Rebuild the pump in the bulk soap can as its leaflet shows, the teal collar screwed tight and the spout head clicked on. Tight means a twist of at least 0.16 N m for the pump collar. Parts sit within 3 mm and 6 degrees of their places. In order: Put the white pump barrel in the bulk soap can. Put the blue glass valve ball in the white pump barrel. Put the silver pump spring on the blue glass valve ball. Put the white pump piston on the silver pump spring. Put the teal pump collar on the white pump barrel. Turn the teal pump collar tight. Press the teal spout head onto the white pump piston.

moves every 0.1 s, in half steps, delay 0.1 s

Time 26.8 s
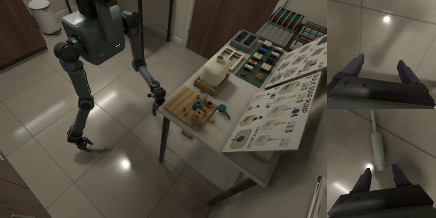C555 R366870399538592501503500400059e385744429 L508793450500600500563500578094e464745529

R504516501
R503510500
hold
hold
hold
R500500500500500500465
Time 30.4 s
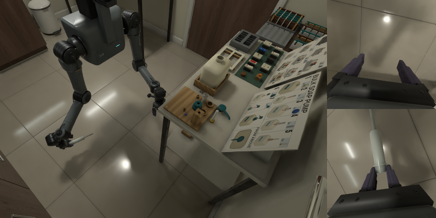C555 R337833391510595529559518421029e373748445 L507793449500600500563500578094e464745529

R510454449492472519500
R520460452491472518500
R529464457489472517500
R537468463489472517500
R542472467488470516500
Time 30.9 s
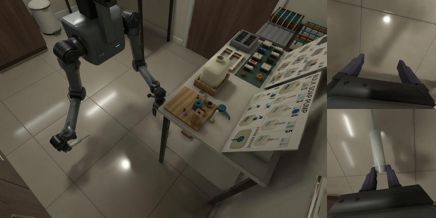C555 R342821378485597520574524438029e364747450 L508793449500600500563500578094e464745529

R550474473486470514500
R557478479486472514500
R562482486484470513500
R565482492484470510500
R568484501484470508500
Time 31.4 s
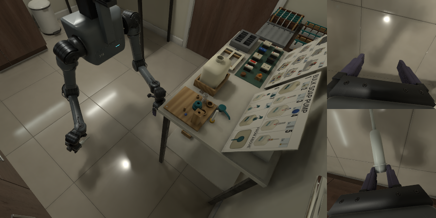C555 R358815372468595499586528458029e352745453 L508793449500600500563500578094e464745529

R572488509483470505500
R576490517483468502500
R579492526482468501500
R577492535484468498500e470486486
R576492542485468496500e476488486
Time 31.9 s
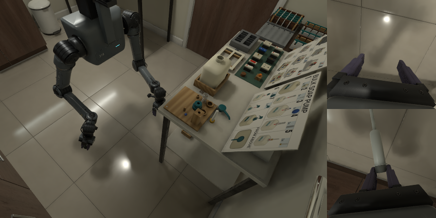C555 R378811376469591473594527480029e340740451 L508793450500600500563500578094e464745529

R575492554485470493500e474486487
R573492560487470490500e477488490
R569490567489468489500e482492504
R564488576490468487500e483492515
R558486584491468485500e479488524
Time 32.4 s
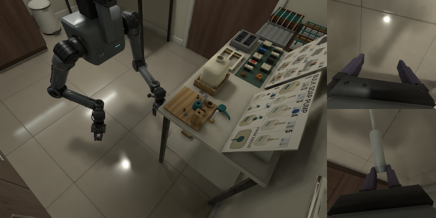C555 R398809393488588455598517507029e334737448 L508793449500600500563500578094e464745529

R553484588492470484500e473484527
R545480592495470481500e467478525
R538476594496468482500e461474520
R528472594496468482500
R518468593496468482500
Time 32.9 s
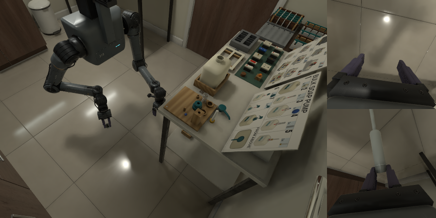C555 R411803418516585450593503535029e326732454 L508793450500600500563500578094e464745529

R509466591498468483500
R499462586496468486500
R490460574493466489500
R480462561491466493500
R472464545488468496500
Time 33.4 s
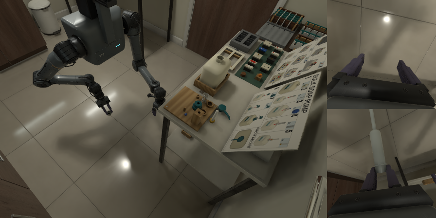C555 R411793442542579456577494563029e313720455 L508793450500600500563500578094e464745529

R472468532487472497500
R479478519488480499500
R487488510492488501500
R493494505496494502500
hold
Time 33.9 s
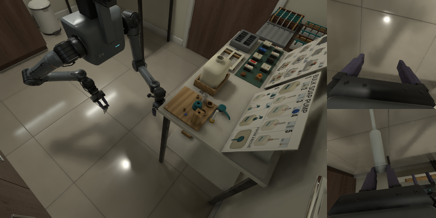C555 R405786448552575458563500578029e306711449 L507793449500600500563500578094e464745529

hold
hold
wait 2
R500498500 L500498500
R500494500e502496491 L500494500e500494500
R500488500e502488491 L500486500e500486500
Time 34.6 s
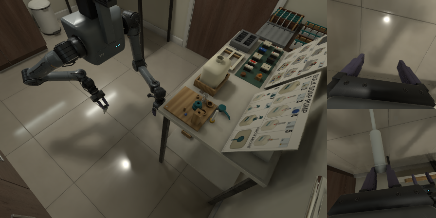C555 R405786448552575458563500578029e306710449 L508793450500600500563500578094e464745529

R501480498e501480496 L501480498e500478500
R501474498e498472499 L500474500e500472500
R500468500e498466499 L500468500e500466500
R500462503e498460499 L500462500e500462500
R500454500e498456499 L500456500e500460500
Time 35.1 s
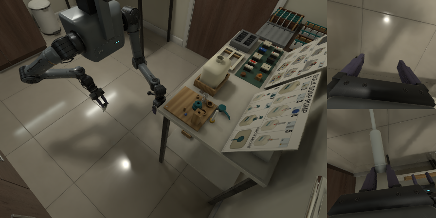C555 R405778448552575458563500578029e306704448 L508785449500600500563500578094e464739529

R500450500e497454500 L500450500e500458500
R500448500e497454500 L500448500e500458500
R500454500e498456499 L500454500e500458500
R500458500e498458499 L500458500e500458500
R500460500e500458500 L500460500e500458500
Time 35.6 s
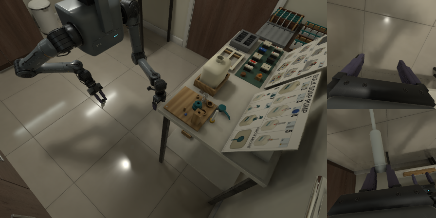C555 R405765448552575458563500578029e306692448 L508772450500600500563500578094e464727529

R500460500e500458500 L500460500e500458500
R500460500e500458500 L500458500e500458500
R500458500e498456499 L500458500e500458500
R500456500e498456499 L500458500e500458500
R500456500e498456499 L500456500e500458500
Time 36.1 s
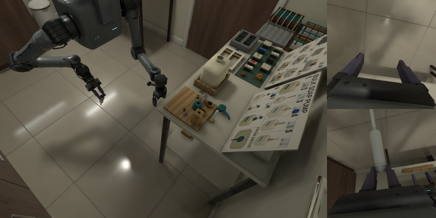C555 R405753448552575458563500578029e306680448 L508760450500600500563500578094e464715529

R500460500e500458500 L500458500e500458500
R500458500e500458500 L500458500e500458500
R502458501e500458500 L500460500e500458500
R500458500e498456499 L500458500e500458500
R500460500e498458499 L500460500e500460500
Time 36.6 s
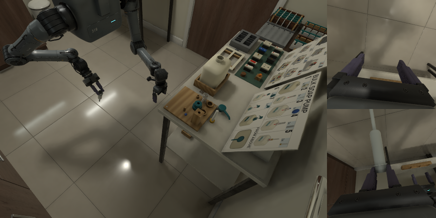C555 R406741448552575458563500578029e306668448 L508748449500600500563500578094e464703529

R500460500e498458499 L500460500e500460500
R500458500e498458499 L500458500e500460500
R500460500e498458499 L500460500e500460500
R500458500e498458499 L500458500e500460500
R500460500e500458500 L500460500e500460500
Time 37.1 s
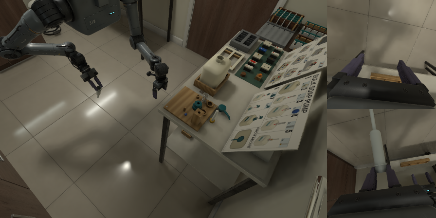C555 R405730448552575458563500578029e306657448 L508737450500600500563500578094e464692529

R500460500e500458500 L500460500e500460500
R500458500e498458499 L500458500e500460500
R500460500e498458499 L500460500e500460500
R500462500e500458500 L500462500e500460500
R502458501e500458500 L500458500e500458500
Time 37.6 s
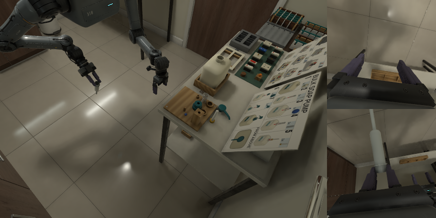C555 R405719448552575458563500578029e306645448 L508725449500600500563500578094e464680529

R502456501e498456499 L500456500e500458500
R500460500e498456499 L500460500e500458500
R500458500e498456499 L500458500e500458500
R500456500e498456499 L500458500e500458500
R500456500e498456499 L500456500e500458500
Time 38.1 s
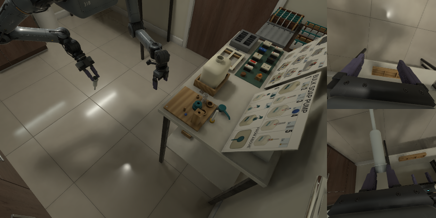C555 R406707448552575458563500578029e306634448 L508713450500600500563500578094e464668529

R500458500e498456499 L500458500e500458500
R500460500e498458499 L500460500e500458500
R500466500e501460498 L500466500e500460500
R500472500e501464498 L500472500e500460500
R500478500e501472498 L500478500e500470500
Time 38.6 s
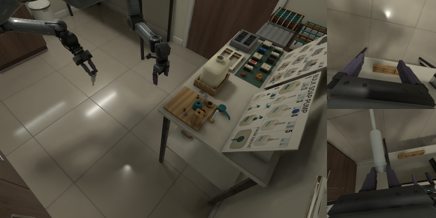C555 R405696448552575458563500578029e306622448 L508703449500600500563500578094e464656529

R500484500e498482499 L500484500e500484500
R500490500e498492499 L500490500e500494500
Re498496499
hold
hold
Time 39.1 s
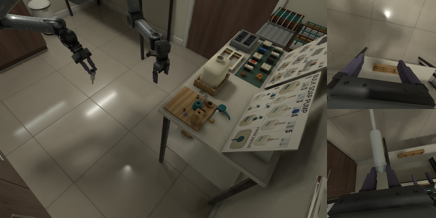C555 R405693448552575458563500578029e306618448 L508700449500600500563500578094e464652529

hold
R500496500 L500496500
R500490500e498490499 L500490500e500492500
R500482500e498482499 L500484500e500484500
R500476500e498474499 L500478500e500476500
R500472500e500470500 L500470500e500470500
R500466500e500464500 L500464500e500464500
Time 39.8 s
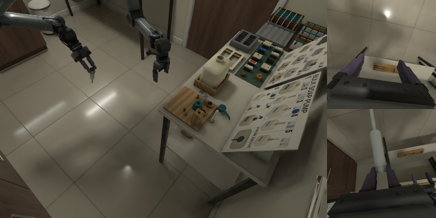C555 R405689448552575458563500578029e306614448 L508696449500600500563500578094e464649529

R502458501e498458499 L500458500e500460500
R500452500e497454500 L500454500e500458500
R500448500e497454500 L500448500e500458500
R500452500e497456500 L500452500e500458500
R500456500e498456499 L500456500e500458500
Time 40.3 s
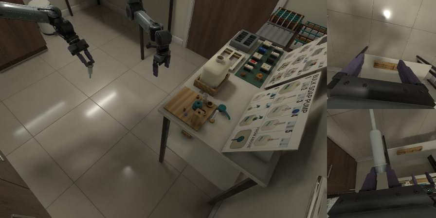C555 R405677448552575458563500578029e306603448 L508684450500600500563500578094e464637529

R500456500e498456499 L500456500e500458500
R500456500e498456499 L500456500e500458500
R500458500e498456499 L500458500e500458500
R500458500e500456500 L500458500e500458500
R500458500e500456500 L500458500e500458500
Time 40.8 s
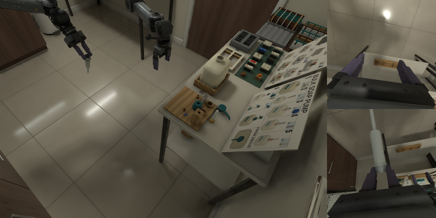C555 R405665448552575458563500578029e306591448 L508672450500600500563500578094e464625529

R500458500e498456499 L500458500e500458500
R500460500e498458499 L500460500e500458500
R500458500e498458499 L500458500e500460500
R502458501e498458499 L500458500e500460500
R500460500e500458500 L500460500e500458500
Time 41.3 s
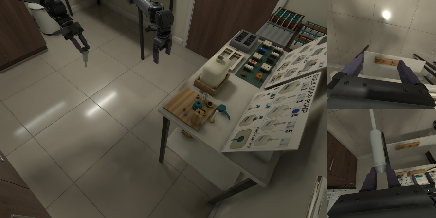C555 R405653448552575458563500578029e306579448 L508660450500600500563500578094e464614529

R500458500e498456499 L500458500e500458500
R500456500e498456499 L500456500e500458500
R500458500e498456499 L500458500e500458500
R500458500e498456499 L500458500e500458500
R500458500e500458500 L500460500e500458500
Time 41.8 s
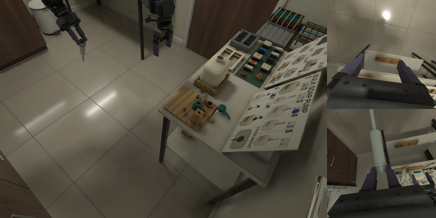C555 R405641448552575458563500578029e306567448 L508648450500600500563500578094e464602529

R500458500e498458499 L500458500e500458500
R500458500e498456499 L500456500e500458500
R500456500e498456499 L500456500e500458500
R500456500e498456499 L500458500e500458500
R500458500e500458500 L500458500e500458500
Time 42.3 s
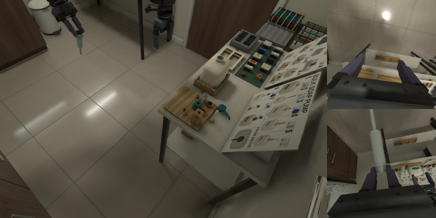C555 R405629448552575458563500578029e306555448 L508636450500600500563500578094e464590529

R500460500e500458500 L500460500e500460500
R502462501e500460500 L500462500e500460500
R500460500e500458500 L500460500e500460500
R500458500e498458499 L500458500e500460500
R500460500e498458499 L500460500e500460500
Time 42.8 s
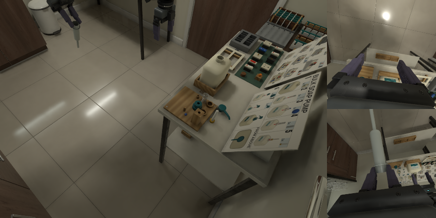C555 R405618448552575458563500578029e306544448 L508625450500600500563500578094e464578529

R500460500e498458499 L500460500e500460500
R500458500e498458499 L500460500e500460500
R500458500e498458499 L500458500e500460500
R500462500e500460500 L500460500e500460500
R500468500e501462498 L500468500e500460500
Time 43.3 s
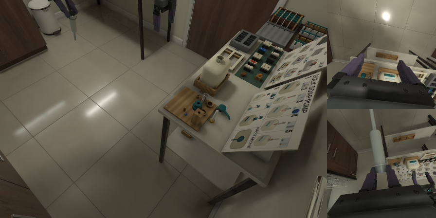C555 R405606448552575458563500578029e306532448 L508613450500600500563500578094e464567529

R500474500e501466498 L500476500e499464502
R502480501e501476498 L500482500e500474500
R502488501e500486500 L500488500e500488500
R500494500 L500492500
hold
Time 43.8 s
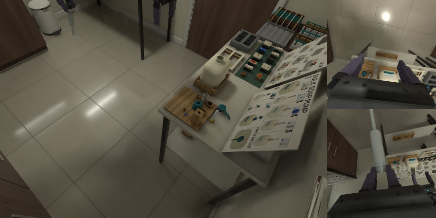C555 R406600448552575458563500578029e306525448 L508607449500600500563500578094e464559529

hold
hold
B502501500
B506503500
B512506500
B519509500
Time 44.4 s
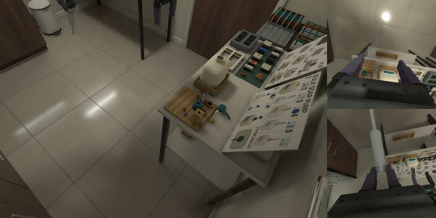C555 R406600448552575458563500578029e307525448 L509607449500600500563500578094e465559528

B527512500
B533514500
B538517500
B543520500
B548522500
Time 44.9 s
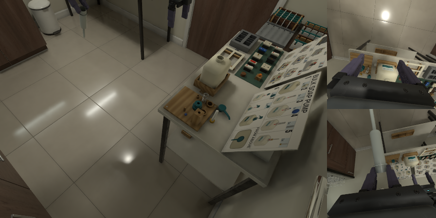C555 R423600444552575458563500578029e324525444 L525607445500600500563500578094e482559524

B553524501
B556526501
B559527500
B561528500
B562528500
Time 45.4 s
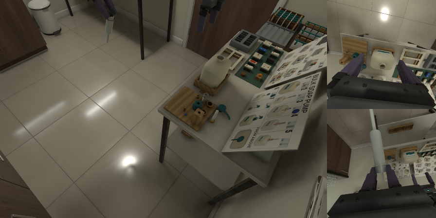C555 R455600436552575458563500578029e356525436 L557607437500600500563500578094e514559516

B563528500
B563529500
B562529500
B560528500
B558526501
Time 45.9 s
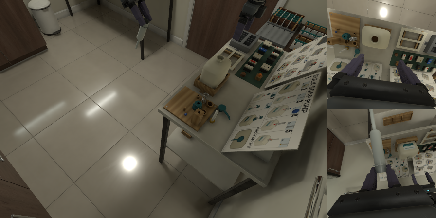C555 R493600426552575458563500578029e393525426 L595607428500600500563500578094e551559507

B555525501
B552524500
B547522500
B542519500
B537516500
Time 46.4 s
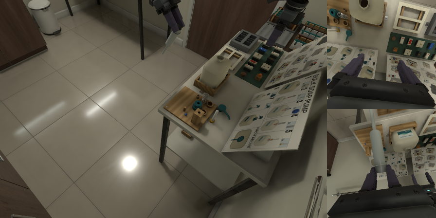C555 R525600418552575458563500578029e425525418 L627607420500600500562500578094e583559499

B531514500
B524511500
B518508500
B512505500
hold
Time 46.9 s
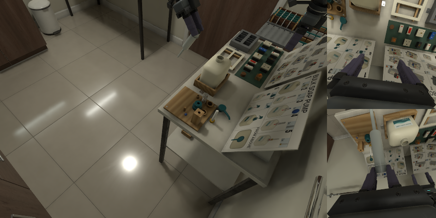C555 R542600414552575458563500578029e442525414 L644607415500600500562500578094e600559494

hold
hold
hold
hold
R509488502497500498500
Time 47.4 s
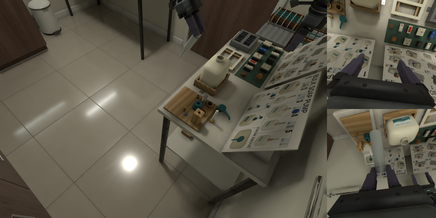C555 R543600413552575458563500578029e444525413 L645607415500600500562500578094e601559494

R522476507493500492500
R547466514490500487500
R571460520485500480500
R589466527482500478500
R598476531482500478500
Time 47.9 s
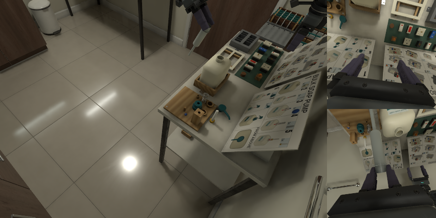C555 R553593416559566452563500578029e447529422 L645607415500600500562500578094e601559494

R599486530482500478500 L500500500
R592494529483500479500
R567500522488498483500
R542502515493498489500
R519502505
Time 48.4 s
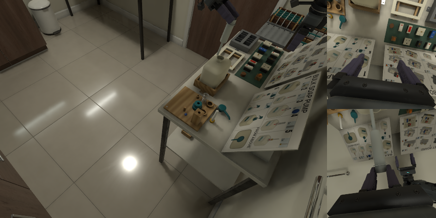C555 R578590424569545443563500578029e463542437 L645607415500600500562500578094e601559494

R504500501498500499500
R498500499
hold
hold
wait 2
R500508500
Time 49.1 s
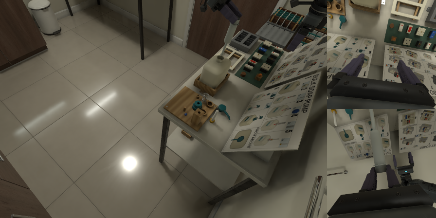C555 R580590425570542443563500578029e465543438 L645607415500600500562500578094e601559494

R500518500
R500536500
R500552500e515512491
R499564502
R500566500
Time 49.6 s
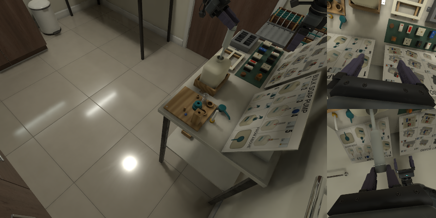C555 R580598425570542443563500578029e467545437 L645607415500600500562500578094e601559494

R500558500
R500546500
R500540500
R499540502
R499546502
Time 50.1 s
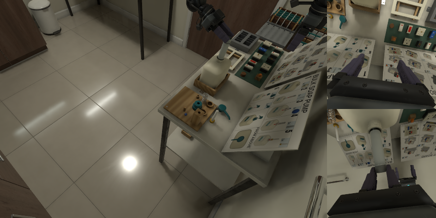C555 R580613425570542443563500578029e472548438 L645607415500600500562500578094e601559494

R500556500
R501562498
R500562500
R500550500
R500536500
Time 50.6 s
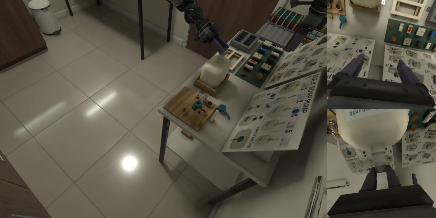C555 R580628425571542443563500578029e479551440 L645607415500600500562500578094e601559494

R500522500
R500512500
hold
hold
R499500502500500500516
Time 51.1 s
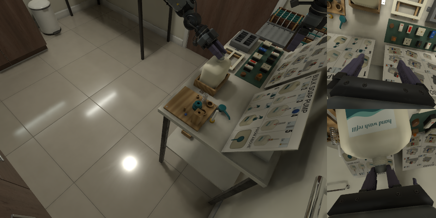C555 R580634425570542443563500578029e483552441 L645607415500600500562500578094e601559494

hold
hold
hold
hold
hold
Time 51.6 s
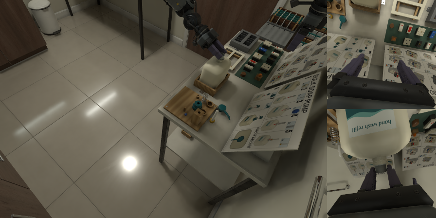C555 R580634425570542443563500578041e483552441 L645607415500600500562500578094e601559494

hold
hold
R496490502
R491478505500500500490
R479466501504502498500e464488487
R470460489510504497500e452484477
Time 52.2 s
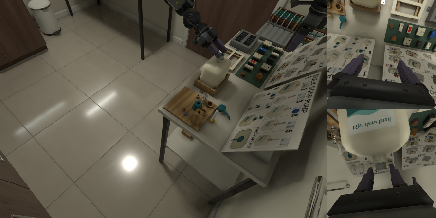C555 R579631425570542443563500578045e480552441 L645607415500600500562500578094e601559494

R463474463517508498500e448482466
R459496439522510497500
R457520425527512501500
R457538422529512505500
R459546427531512509500
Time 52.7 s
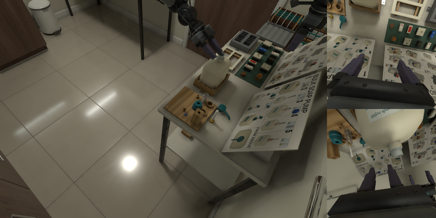C555 R569628414566552446569486571035e467547431 L645607415500600500562500578094e601559494

R459548429531512512500
R460548435530512514500
R462548439529512518500
R465548441529510521500
R465546444529510521500
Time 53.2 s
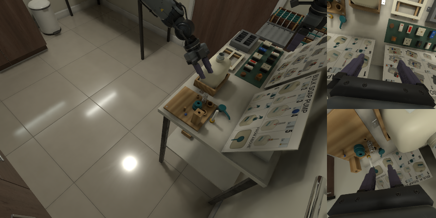C555 R557641395553573457579477557035e462544417 L645607415500600500562500578094e601559494

R464544446528510522500e502496446
R466544450527508524500
R467542451526506525500
R466542456525506527500
R468540457525506527500
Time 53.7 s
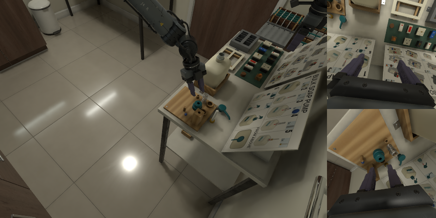C555 R548654380531592475588482544035e463544404 L645607415500600500562500578094e601559494

R471540459525506527500
R471538462525504527500
R474536469523502526500
R480526477517502521500
R490516487510502513500
